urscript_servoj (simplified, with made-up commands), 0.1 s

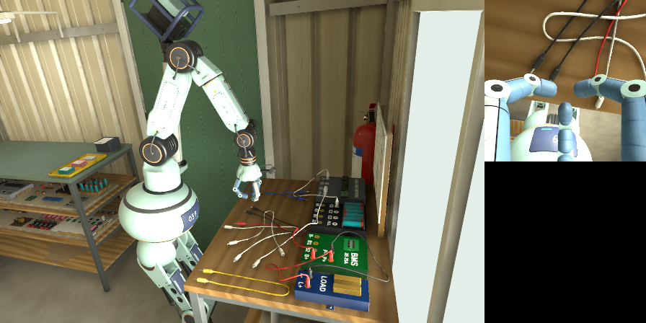R joints -4 15 132 -1 27 112, 338 26 86, -1 0 -100, -30 -95 0, 24, tips 0 -20 132, 17 10 132, -17 10 132. Torso joints 299. Base. Camera 714 -1019 711, -33 86 -39, 94 32 -9
servoj([-0.0733, 0.2670, 2.3107, -0.0165, 0.4639, 1.9607])
rq_move(213)
set_thumb([0.000, -0.020, 0.132])
set_index([0.017, 0.010, 0.132])
set_middle([-0.017, 0.010, 0.132])
set_torso([0.299])
set_base([0.000, 0.000, 0.0000])

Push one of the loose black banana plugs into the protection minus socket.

servoj([-0.0781, 0.3713, 2.3147, -0.0224, 0.3535, 1.9790])
rq_move(212)
set_middle([-0.018, 0.011, 0.133])
set_base([0.000, 0.000, 0.0001])
